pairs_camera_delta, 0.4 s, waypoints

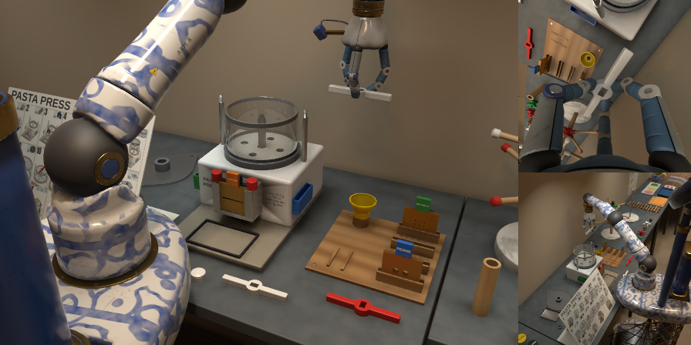R 207 -172 1053, -1 90 44, 49 -38 79, 23, tips 0 -22 145, 15 9 144, -17 9 145. Base. Camera 654, -2 -88 -48

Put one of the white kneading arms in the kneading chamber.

position x=-1 y=+0 z=+0 rotation rx=+0.0 ry=+0.0 rz=-0.1 grip=-15 thumb thumb_x=+0 thumb_y=+27 thumb_z=-16 index index_x=-22 index_y=-18 index_z=-17 middle middle_x=+25 middle_y=-24 middle_z=-21 | base forward=-5 left=+93 turn_left=-0.1
